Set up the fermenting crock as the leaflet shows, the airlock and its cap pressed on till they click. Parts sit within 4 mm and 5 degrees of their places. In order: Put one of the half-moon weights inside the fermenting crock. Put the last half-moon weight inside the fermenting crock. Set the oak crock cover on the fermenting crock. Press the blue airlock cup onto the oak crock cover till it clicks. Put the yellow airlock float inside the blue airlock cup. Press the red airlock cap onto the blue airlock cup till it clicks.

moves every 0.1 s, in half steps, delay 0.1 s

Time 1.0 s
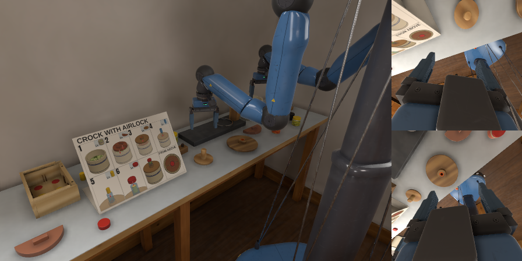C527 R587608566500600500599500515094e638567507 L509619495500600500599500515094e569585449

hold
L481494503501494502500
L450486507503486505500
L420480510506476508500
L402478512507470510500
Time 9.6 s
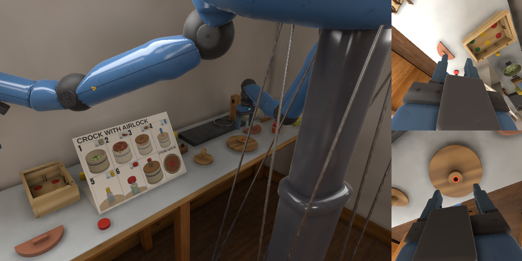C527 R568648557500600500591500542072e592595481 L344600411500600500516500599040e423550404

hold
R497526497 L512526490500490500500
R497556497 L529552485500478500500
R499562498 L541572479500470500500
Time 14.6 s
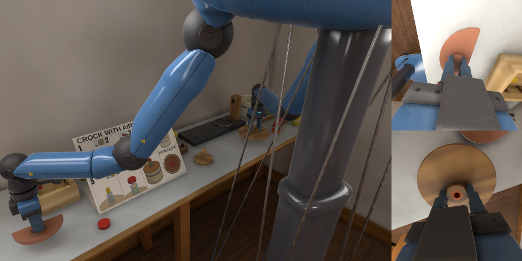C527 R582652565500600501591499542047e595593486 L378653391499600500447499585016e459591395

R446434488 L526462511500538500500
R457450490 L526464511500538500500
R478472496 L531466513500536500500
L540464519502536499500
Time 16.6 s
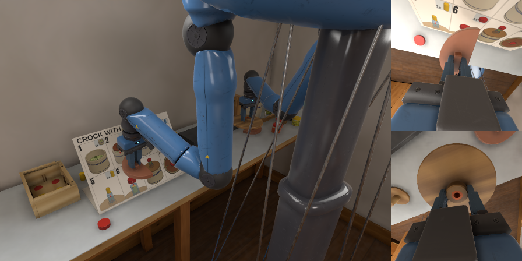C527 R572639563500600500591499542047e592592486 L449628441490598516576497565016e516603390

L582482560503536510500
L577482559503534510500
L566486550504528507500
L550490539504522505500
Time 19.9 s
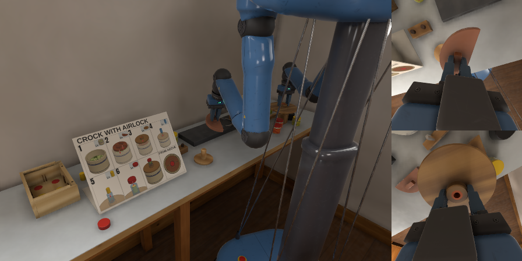C527 R643639622501600500597499526047e651592545 L526624536491596525598504519016e557602456

B537473485
B536473485
B536474486
B535475486
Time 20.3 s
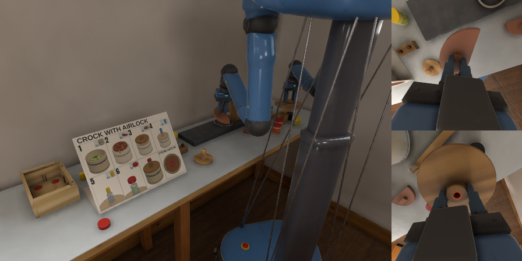C527 R659639641500600500598499521047e662592562 L538624561492596525599504514016e564602477

B533476487
B531477487
B529479488
B526482490
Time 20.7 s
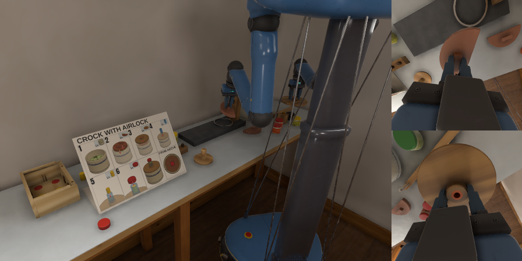C527 R673639655500600500599500517047e672592576 L549624580493596525599504510016e571602495

B522484492
B518487493
B515490494
B511493495
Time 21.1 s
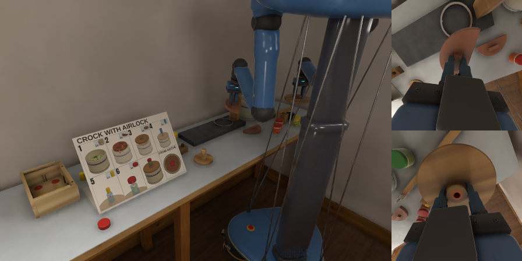C527 R681639664500600500599500515047e679592584 L555624591494596526600504508016e575602506

B507495497
hold
hold
hold
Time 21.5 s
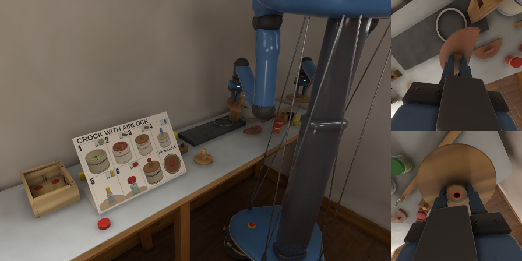C527 R683639665500600500599500514047e680592586 L556624594494596526600504507016e576602508

L521490517500510500500
L548484542501522502500
L569482562501530502500
L577480571501534502500
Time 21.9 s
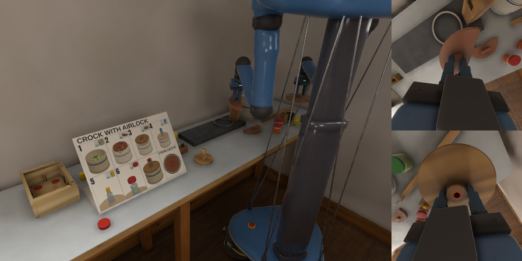C527 R682639665501600500599499514047e680592586 L563622599496596527600505497016e573604516

L580476571502534503500
L580476569502534503500
L579476570504536502500
L580476571504536502500
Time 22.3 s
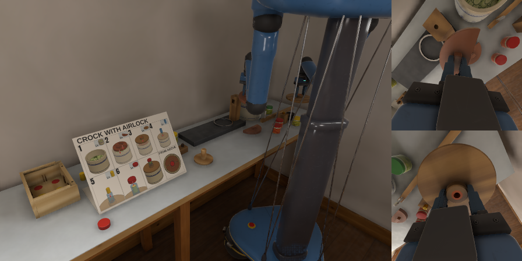C527 R683639665501600500599499514047e680592586 L581618616501596528595508471016e573604534

L580476571504536502500
L578478573504536502500
L564490580501536504500
L546504585495532506500
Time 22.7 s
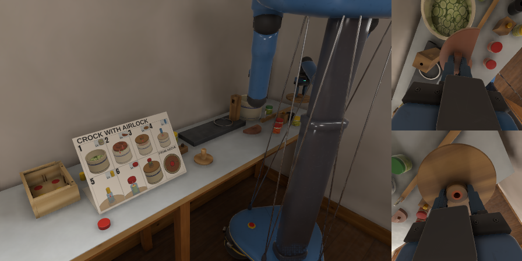C527 R683639665501600500599499514047e680592586 L600614635506596528581511443016e579600552

L512526586486526507500
L481546583480520509500
L465554580477516509500
L461554575477514509500
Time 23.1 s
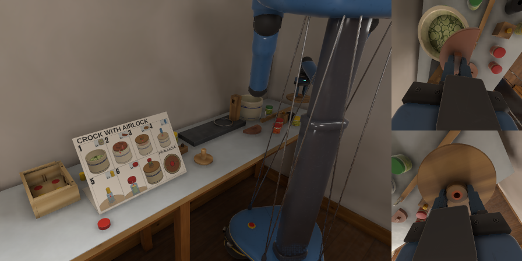C527 R683639665500600500599499514047e680592586 L600622651504599514571507430016e581591572

L465544562481512508500
L473532545487508506500
L483516521492504503500
L492502503
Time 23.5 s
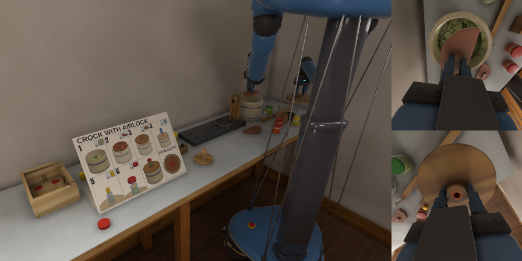C527 R683639665500600500599499514047e680592586 L593632664500600500565500424016e581581585

L496496498
hold
hold
hold
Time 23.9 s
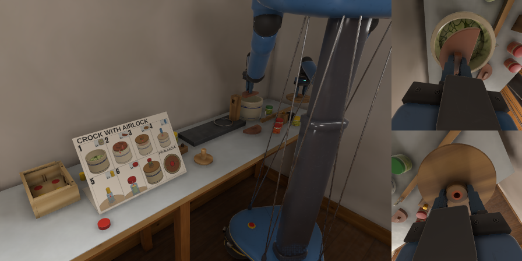C527 R683639665500600500599499514047e680592586 L593632664500600500565500424016e581581585

L498498501
hold
hold
hold
